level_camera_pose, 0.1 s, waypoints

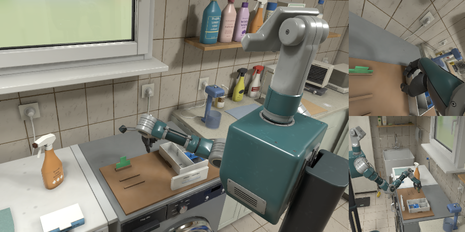R -52 767 1040, 13 99 4, -2 -3 100, 24, tips 15 28 124, 24 66 125, 6 67 125, -10 40 65, -22 39 59. Camera 896, 4 49 87, 100 -9 0
R487692510513599504498497600024t500500500i500500500m500500500r500500500l500500500

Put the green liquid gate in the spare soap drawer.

R463693505528594520453495588026t500498501i500501501m500500501r500500501l500500501
